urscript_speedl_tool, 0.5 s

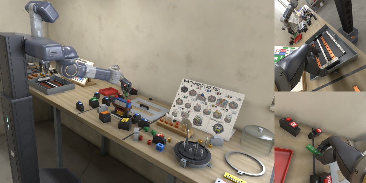R -46 609 1632, 0 100 0, 92 0 39, 8, tips 16 32 124, 23 56 125, 4 54 125, -10 43 56, -22 42 51. L -810 545 1817, 0 100 0, -77 0 64, 65, tips 16 -8 125, 19 -97 127, 5 -78 123, -10 -40 67, -22 -39 60. Base. Camera 658, 3 34 94, 100 -9 0

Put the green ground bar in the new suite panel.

speedl(in_tool([0.000, 0.000, 0.000, 0.00, 0.00, 0.00]), a=5) # right
rq_move(255) # right
set_thumb([0.000, 0.000, 0.000]) # right
set_index([0.000, 0.000, 0.000]) # right
set_middle([0.000, 0.000, 0.000]) # right
set_ring([0.000, 0.000, 0.000]) # right
set_little([0.000, 0.000, 0.000]) # right
speedl(in_tool([0.000, 0.000, 0.000, 0.00, 0.00, 0.00]), a=5) # left
rq_move(0) # left
set_thumb([0.000, 0.002, -0.001]) # left
set_index([0.004, -0.003, -0.001]) # left
set_middle([0.000, -0.005, -0.001]) # left
set_ring([0.000, 0.000, 0.000]) # left
set_little([0.000, 0.000, 0.000]) # left
set_base([0.000, 0.000, 0.000])
